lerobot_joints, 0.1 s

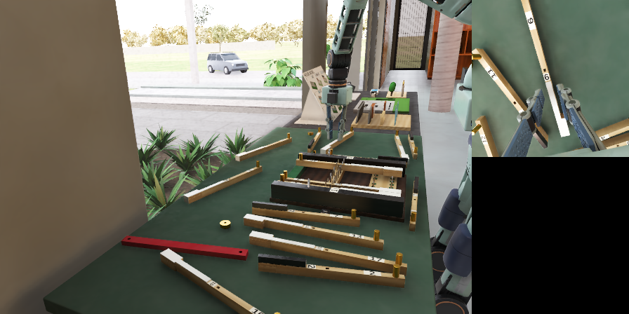R joints -1 52 -31 107 46 34 43, 463 -191 36, 0 -1 -100, -98 22 0, 29. Torso joints 446. Base. Camera 234 1129 405, 42 -85 -32, -90 -43 -5
{"j1.pos": -1.1, "j2.pos": 51.6, "j3.pos": -31.4, "j4.pos": 107.0, "j5.pos": 45.6, "j6.pos": 34.4, "j7.pos": 42.9, "grip.pos": 21, "t1.pos": 445.7, "forward.pos": 0.0, "left.pos": 0.0, "turn_left.pos": 0.0}

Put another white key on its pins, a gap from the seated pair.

{"j1.pos": -0.4, "j2.pos": 52.8, "j3.pos": -30.2, "j4.pos": 106.8, "j5.pos": 46.6, "j6.pos": 33.0, "j7.pos": 42.1, "grip.pos": 21, "t1.pos": 445.7, "forward.pos": -0.2, "left.pos": 0.0, "turn_left.pos": 0.0}
